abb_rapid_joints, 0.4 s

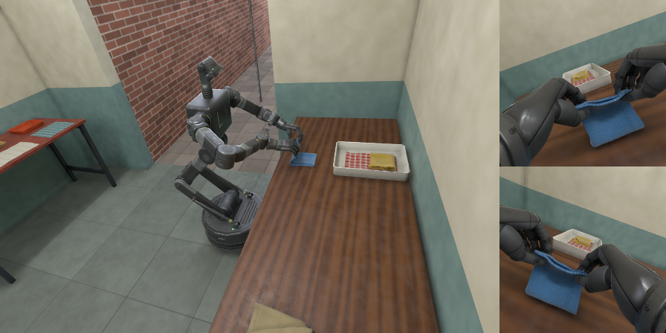R joints 86 42 -104 116 2 -54 114, 544 -56 100, 42 40 -82, 89 0 46, 1, tips 15 39 124, 21 57 124, 4 55 125, -12 51 122, -28 53 109. L joints 45 31 -53 115 6 -60 71, 546 38 102, 42 -40 -82, -89 0 -45, 2, tips 15 -38 124, 21 -56 125, 4 -55 125, -12 -50 122, -27 -52 109. Torso joints 253. Base. Camera 826 -1386 986, -33 75 -58, 94 31 -13
T_ROB_R: MoveAbsJ [85.6,41.8,-103.6,115.9,2.5,-53.9,114.4], vmax, fine, tool0;
T_ROB_R: g_MoveTo 1.4;
T_ROB_R: Set_thumb [15.3,39.4,123.7];
T_ROB_R: Set_index [21.2,56.8,124.4];
T_ROB_R: Set_middle [3.8,54.8,124.6];
T_ROB_R: Set_ring [-12.5,51.3,121.7];
T_ROB_R: Set_little [-27.9,53.3,109.4];
T_ROB_L: MoveAbsJ [44.9,31.4,-53.5,114.9,6.0,-59.6,71.1], vmax, fine, tool0;
T_ROB_L: g_MoveTo 2.4;
T_ROB_L: Set_thumb [14.8,-38.0,124.0];
T_ROB_L: Set_index [20.9,-56.0,125.0];
T_ROB_L: Set_middle [3.9,-54.9,125.5];
T_ROB_L: Set_ring [-12.5,-50.0,121.6];
T_ROB_L: Set_little [-27.1,-52.4,109.2];
Set_torso [252.7];
Set_base [0.0,0.0,0.0];

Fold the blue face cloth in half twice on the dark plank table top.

T_ROB_R: MoveAbsJ [90.4,39.1,-105.8,108.4,16.9,-47.0,110.3], vmax, fine, tool0;
T_ROB_R: g_MoveTo 0.0;
T_ROB_R: Set_thumb [16.5,51.6,119.1];
T_ROB_R: Set_index [20.7,51.2,122.9];
T_ROB_R: Set_middle [4.0,52.4,123.6];
T_ROB_R: Set_ring [-12.5,52.0,121.7];
T_ROB_R: Set_little [-27.7,54.1,109.4];
T_ROB_L: MoveAbsJ [50.1,29.5,-53.5,107.2,17.9,-60.9,67.4], vmax, fine, tool0;
T_ROB_L: g_MoveTo 0.0;
T_ROB_L: Set_thumb [16.4,-51.4,119.4];
T_ROB_L: Set_index [20.9,-50.2,122.4];
T_ROB_L: Set_middle [4.4,-50.1,123.5];
T_ROB_L: Set_ring [-12.4,-50.3,121.6];
T_ROB_L: Set_little [-27.2,-53.1,109.3];
Set_torso [253.9];
Set_base [0.1,0.0,0.0];
